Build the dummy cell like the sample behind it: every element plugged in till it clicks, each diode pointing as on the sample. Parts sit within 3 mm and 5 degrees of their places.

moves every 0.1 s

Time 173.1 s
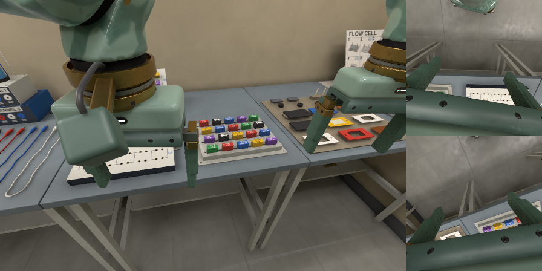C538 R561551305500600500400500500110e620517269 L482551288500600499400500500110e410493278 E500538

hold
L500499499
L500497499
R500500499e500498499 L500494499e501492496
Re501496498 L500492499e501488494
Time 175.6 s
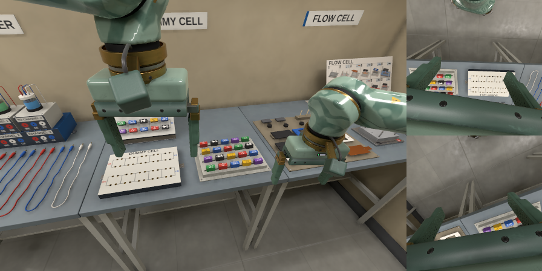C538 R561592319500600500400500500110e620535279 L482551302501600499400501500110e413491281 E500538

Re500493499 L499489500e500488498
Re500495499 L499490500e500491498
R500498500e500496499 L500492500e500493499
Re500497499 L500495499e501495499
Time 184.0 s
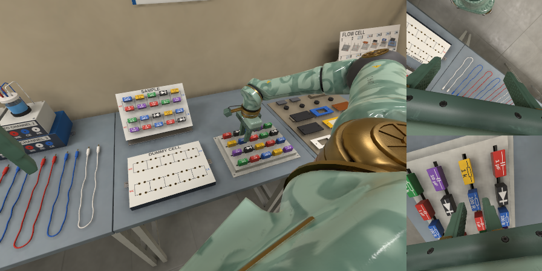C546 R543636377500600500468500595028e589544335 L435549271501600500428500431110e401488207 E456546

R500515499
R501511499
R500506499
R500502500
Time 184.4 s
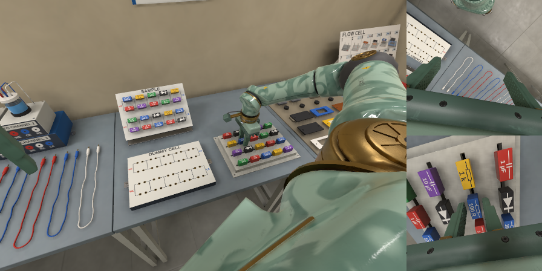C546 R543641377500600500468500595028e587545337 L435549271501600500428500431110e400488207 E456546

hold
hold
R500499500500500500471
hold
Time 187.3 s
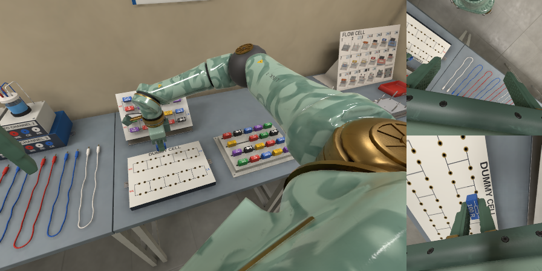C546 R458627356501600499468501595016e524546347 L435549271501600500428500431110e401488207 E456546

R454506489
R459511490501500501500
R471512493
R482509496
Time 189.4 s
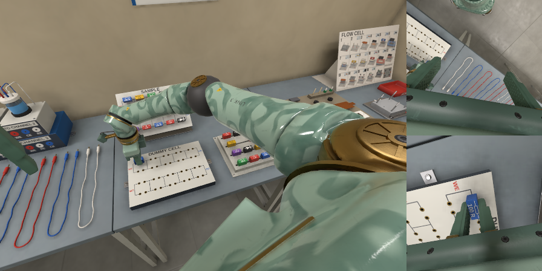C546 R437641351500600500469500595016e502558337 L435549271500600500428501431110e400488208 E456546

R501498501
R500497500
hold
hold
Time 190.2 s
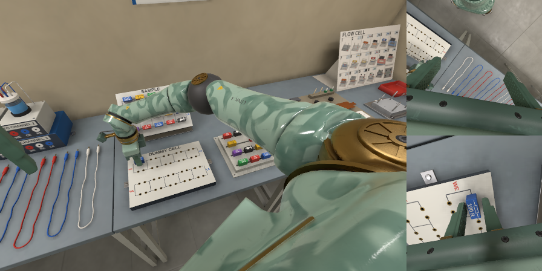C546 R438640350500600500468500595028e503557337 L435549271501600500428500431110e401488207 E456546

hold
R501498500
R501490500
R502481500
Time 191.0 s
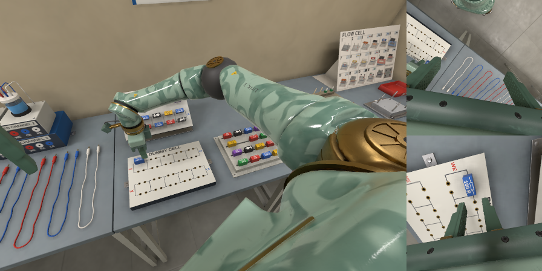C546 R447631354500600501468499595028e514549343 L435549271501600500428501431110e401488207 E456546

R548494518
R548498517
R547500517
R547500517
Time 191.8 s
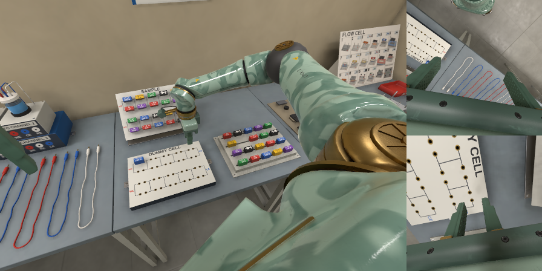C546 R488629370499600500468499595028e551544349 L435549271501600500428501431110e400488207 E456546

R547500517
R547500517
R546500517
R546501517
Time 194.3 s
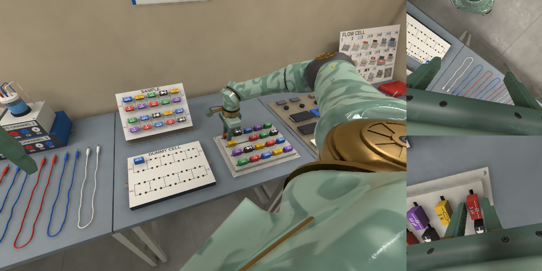C546 R526641385500600500468500595028e573548344 L435549271501600500428500431110e401488207 E456546

hold
R500499500500500500472
hold
hold
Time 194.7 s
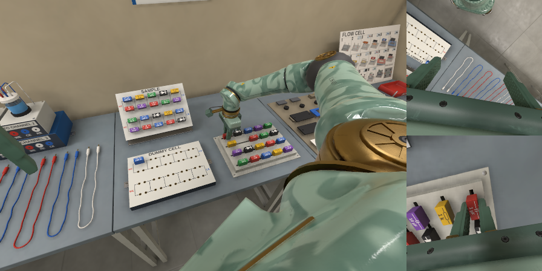C546 R526641385500600500468500595016e573548344 L435549271501600500428500431110e401488207 E456546

hold
R500498500
R500491500
R500482500e505490499
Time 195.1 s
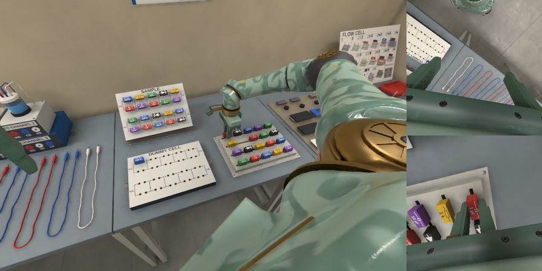C546 R526639385500600500468500595016e573547344 L435549271501600500428500431110e401488207 E456546

R500475499
R499472499
R493481496
R485491492
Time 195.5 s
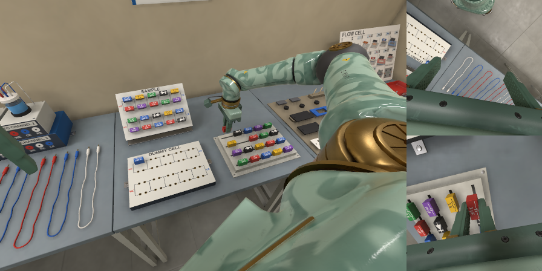C546 R524629384500600500468500595016e576543343 L435549271501600500428500431110e400488207 E456546

R472495486
R462495480
R456497477
R454499476
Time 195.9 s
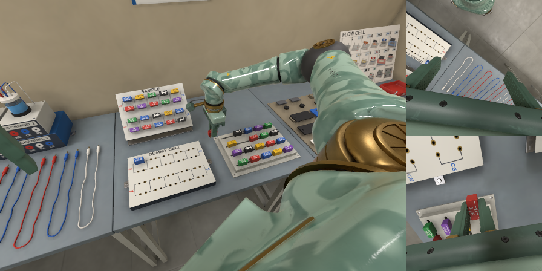C546 R507628375501600500468500595016e568543346 L435549271501600500428500431110e401488207 E456546

R454500475
R454499476e465499508
R454499476
R454499476
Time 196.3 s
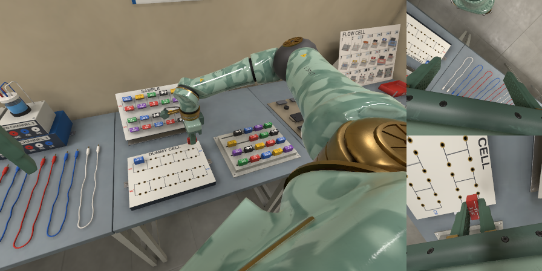C546 R487627364501600500468500595016e553543349 L435548271501600500428500431110e401488207 E456546

R455500476
R454500476500501501500
R454500476
R454499476
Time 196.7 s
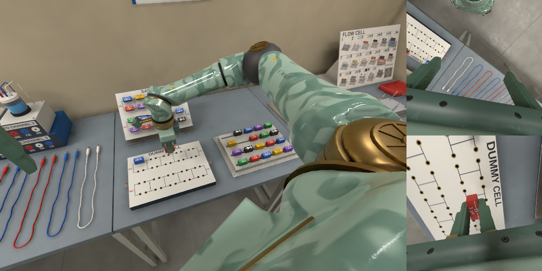C546 R466628354500600500469500595016e535545349 L435548271501600500428500431110e401488207 E456546

R454499476
R455502477
R459508479
R465512481
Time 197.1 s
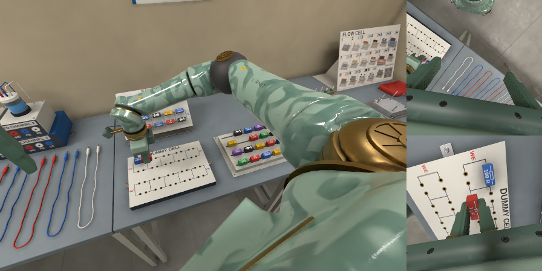C546 R447630344501600500469500595016e516548345 L435548271501600500428500431110e401488207 E456546

R474512486
R484509492
R493505496
hold
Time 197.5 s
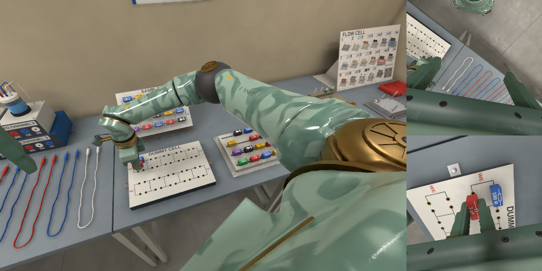C546 R441633340500600500469500595016e508552340 L435548271501600500428500431110e401488207 E456546

hold
hold
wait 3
R501499500
hold
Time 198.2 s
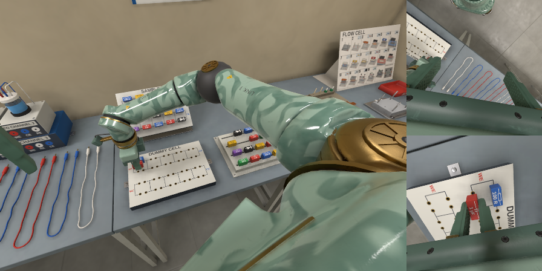C546 R441633341500600500469500595016e508552340 L435548271501600500428500431110e401488207 E456546

hold
hold
R500503500
R500507500
R501508500
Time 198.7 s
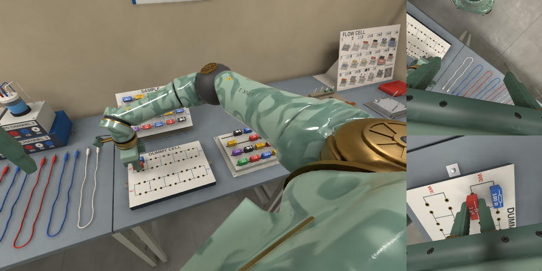C546 R441635341500600500469500595016e508553340 L435548271501600500428500431110e401488207 E456546

R501507500
R501509500
R500511499
R500515500
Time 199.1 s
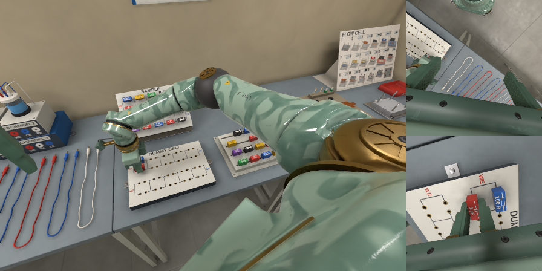C546 R441639341500600500469500595016e507555340 L435548271501600500428500431110e400488207 E456546

R500518501
R500516501
R500514501
R500505501
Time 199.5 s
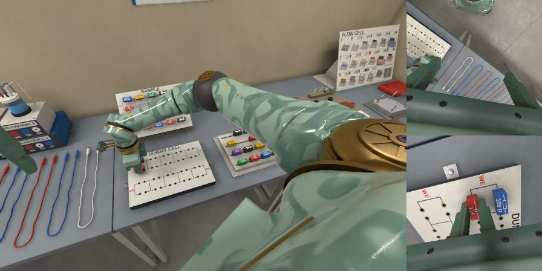C546 R441640341500600500469500595016e507556339 L435549271501600500428500431110e400488207 E456546

R500498501
R500497501
R500496501
hold
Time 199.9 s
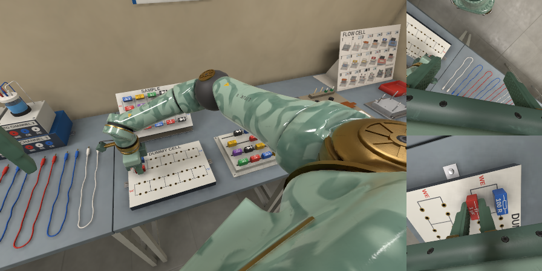C546 R441640340500600500469500595016e508556339 L435548271501600500428501431110e401488207 E456546

hold
R500496501500500501512
hold
hold
hold
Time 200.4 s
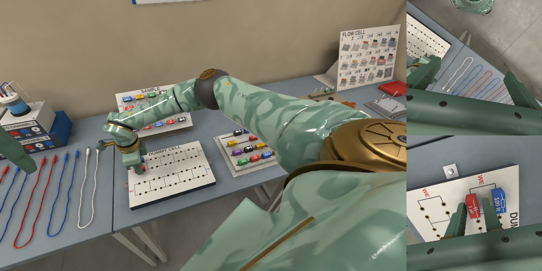C546 R441639341500600500469500595028e508555339 L435548271501600500428500431110e401488207 E456546

R500499499
R500490499
R502480500
R511480500
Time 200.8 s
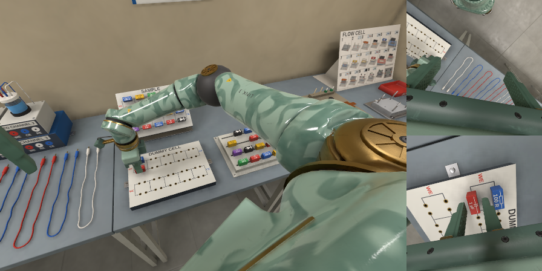C546 R442635341500600500469500595028e509553341 L435548271501600500428500431110e401488207 E456546

R523485501
R537488503
R547490504
R551494504
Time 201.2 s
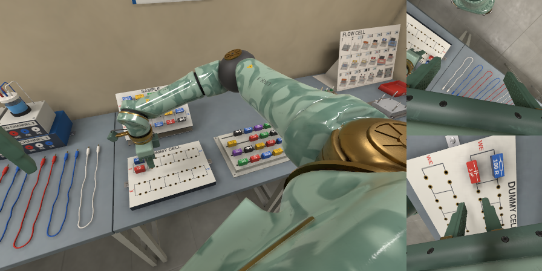C546 R456629342499600500469499595028e524547347 L435548271501600500428501431110e401488207 E456546

R552498503
R552499503
R552500504
R552500504
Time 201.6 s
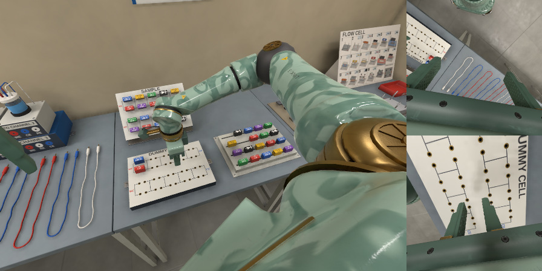C546 R479629344499600501469499595028e546545350 L435548271501600500428501431110e401488207 E456546

R553500504
R552500504
R551500503
R551500504
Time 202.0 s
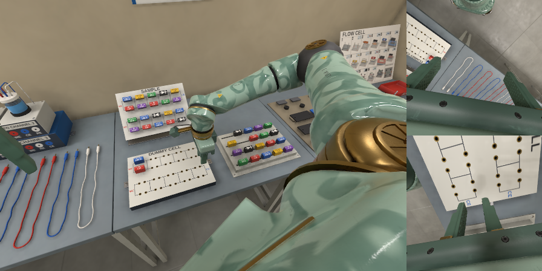C546 R502629346499600500469499595028e568543346 L435548271501600500428501431110e401488207 E456546

R551500504
R551500504
R551501504
R547505503
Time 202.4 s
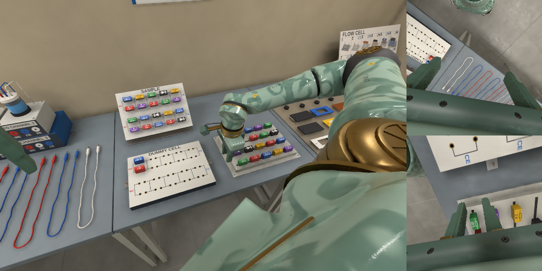C546 R524629348499600500469499595028e589543335 L435548271501600500428501431110e401488207 E456546

R540510503
R529510502
R518507501500500499500
R509504501
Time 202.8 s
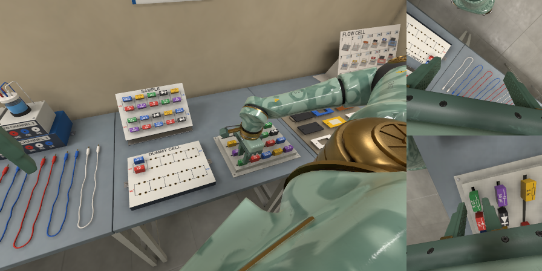C546 R538633349500600500469500595028e598544328 L435548271501600500428501431110e400488207 E456546

hold
hold
hold
hold
R500507500
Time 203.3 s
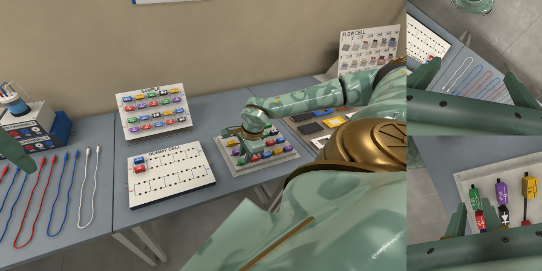C546 R539634349500600500469500595028e598544327 L435548271501600500428500431110e401488207 E456546

R500515501
R500516501
R500513500
R500508499
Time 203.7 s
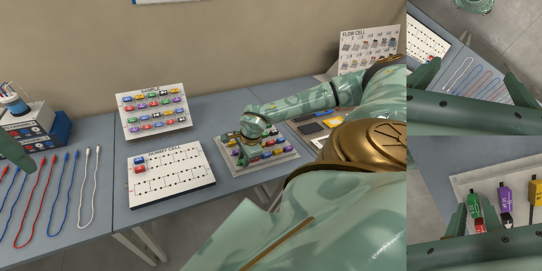C546 R539641349500600500469500595028e595544330 L435548271501600500428500431110e401488207 E456546

R500504499
hold
hold
R500500500500500500472
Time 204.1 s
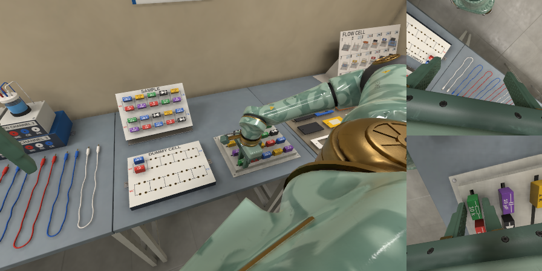C546 R539641349500600500469500595028e595544331 L435548271501600500428500431110e401488207 E456546

hold
hold
hold
R500498500
R500490500
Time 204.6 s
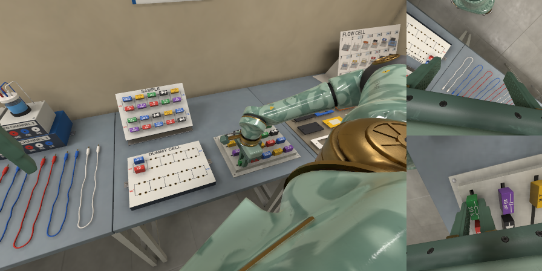C546 R539641349500600500469500595016e595544331 L435548271501600500428500431110e401488207 E456546

R500482500
R500475499
R498472499
R492481498
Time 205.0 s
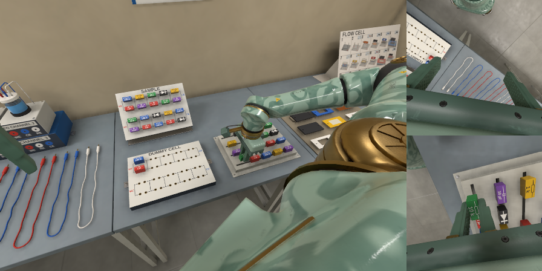C546 R538631349500600500469500595016e599543327 L435548271501600500428500431110e401488207 E456546

R483492496
R469495494
R458495491
R453497489
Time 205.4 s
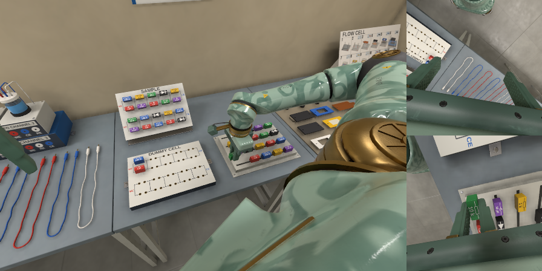C546 R526628347500600500469500595016e591543334 L435548271501600500428500431110e401488207 E456546

R451499488e455499528
R450500488
R450500489
R450500488
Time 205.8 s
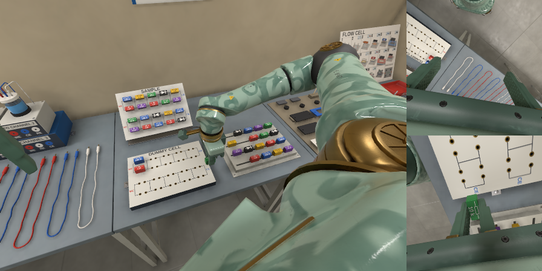C546 R504628342501600500469500595016e569544345 L435548271501600500428500431110e401488207 E456546

R450499489
R450499489
R450500488
R450500488
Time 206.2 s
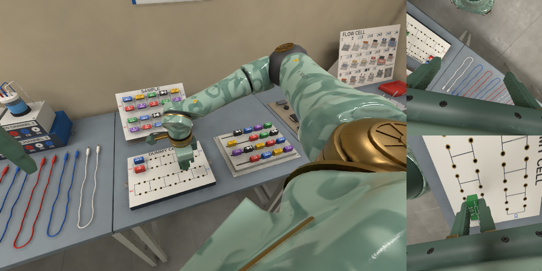C546 R481628336501600500469500595016e547546350 L435548271501600500428500431110e401488207 E456546

R450500489
R451500489
R451501490
R455507490
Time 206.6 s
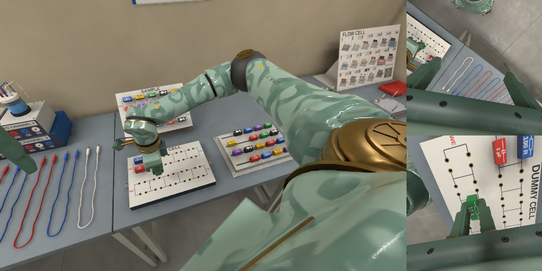C546 R459628331501600500469501595016e525549347 L435548271501600500428500431110e401488207 E456546

R461512491
R472512494
R483509497
R493505499
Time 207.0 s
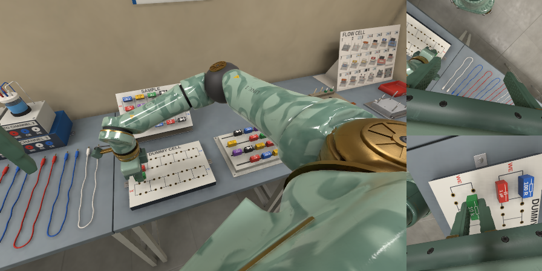C546 R446633328500600500469501595016e512553342 L435549271501600500428500431110e401488207 E456546

hold
R500499501
hold
R501500500
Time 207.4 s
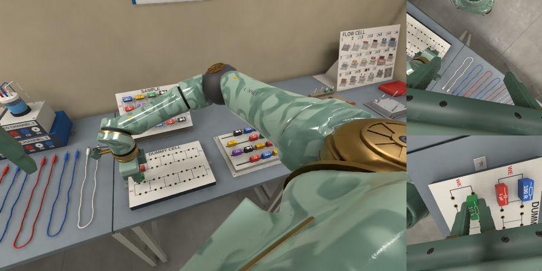C546 R445633328500600500469500595016e512553342 L435548271501600500428500431110e401488207 E456546

R501503500
R501507501
R501507501
R501507500
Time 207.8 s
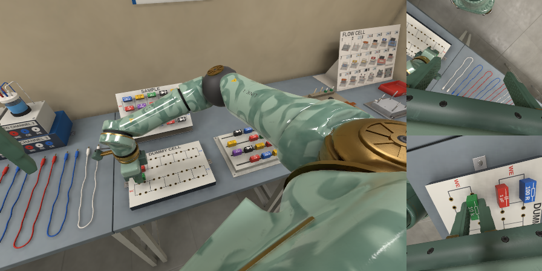C546 R445636329500600500469500595016e512555341 L435549271501600500428500431110e401488207 E456546

R500509499
R500512499
R500516501
R500518501
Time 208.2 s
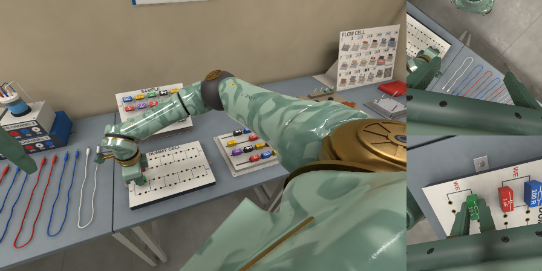C546 R445639329500600499469501595016e511557341 L435548271501600500428500431110e400488207 E456546

R501516501
R501513501
R501504501
R500498501
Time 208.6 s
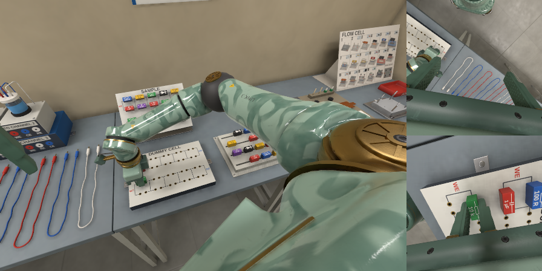C546 R445640329500600500469500595016e511558341 L435549271501600500428500431110e400488207 E456546

R500496501
hold
hold
R500496501501500500512
hold
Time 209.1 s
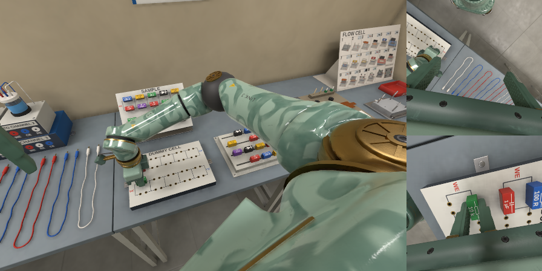C546 R445640328500600500469500595016e511558341 L435548271501600500428501431110e401488207 E456546

hold
hold
hold
hold
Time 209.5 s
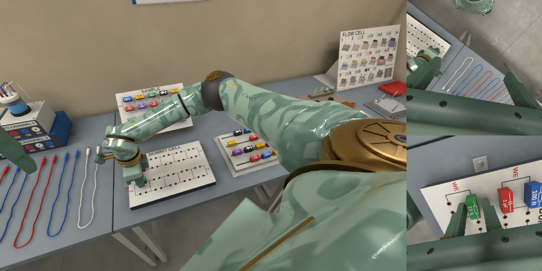C546 R445640329500600500469500595028e511557341 L435548271501600500428500431110e401488207 E456546

R501494499
R500484499
R505479502
R515482505
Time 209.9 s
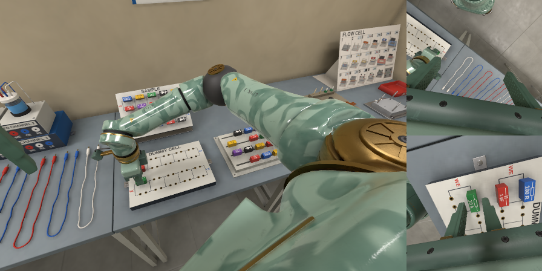C546 R446634329500600500469500595028e513554342 L435549271501600500428501431110e401488207 E456546

R527487510
R539489514
R546491516
R548496517
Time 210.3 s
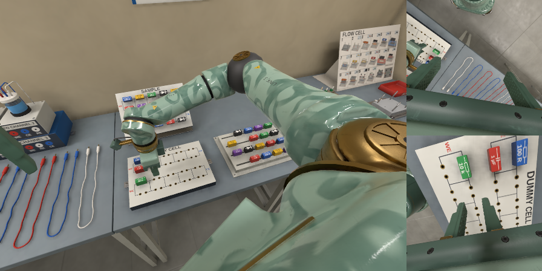C546 R462629335499600501469499595028e528549348 L435549271501600500428501431110e401488207 E456546

R548499517
R547500516
R547500516499500499500
R548500516
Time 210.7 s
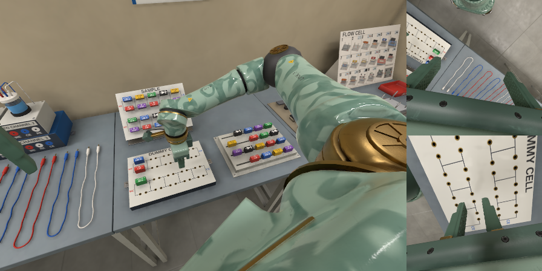C546 R483629342500600500469500595028e550546349 L435549271501600500428501431110e401488207 E456546

R547499517e544492494
R547499517
R547499516
R547500516
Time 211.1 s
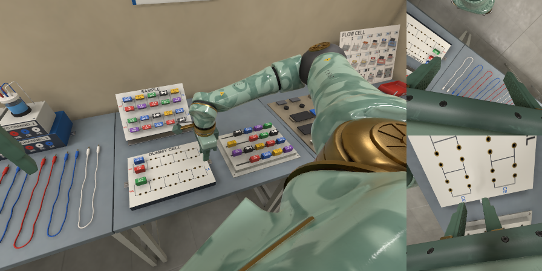C546 R504629350500600500469500595028e570544345 L435549271501600500428501431110e400488207 E456546

R546500517
R547501517
R545504516
R541509514
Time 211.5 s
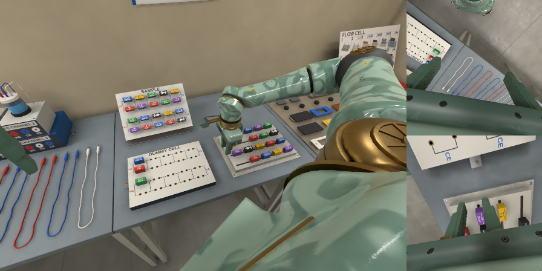C546 R524630357500600500469500595028e586544337 L435549271501600500428501431110e400488207 E456546

R532510511
R521509508
R511506504
R505502502
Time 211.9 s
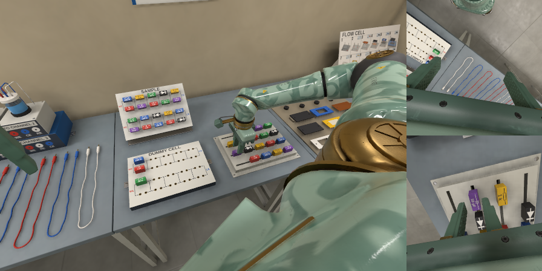C546 R534634361500600499469501595028e591544333 L435549271501600500428500431110e400488207 E456546

hold
hold
hold
hold
R499507499
